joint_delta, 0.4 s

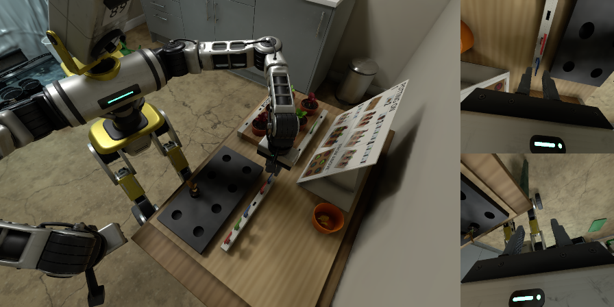R joints 119 42 -123 95 -55 90 46, 403 -220 174, -34 2 -94, -6 -100 0, 54. L joints 99 51 -102 91 -85 85 -35, 484 273 120, 0 0 -100, -96 -27 0, 22. Torso joints 334. Base. Camera 702 -84 748, -46 38 -81, 64 77 0

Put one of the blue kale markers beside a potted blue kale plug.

R500500500499500500500500 L485499497498491484497500 B500500500
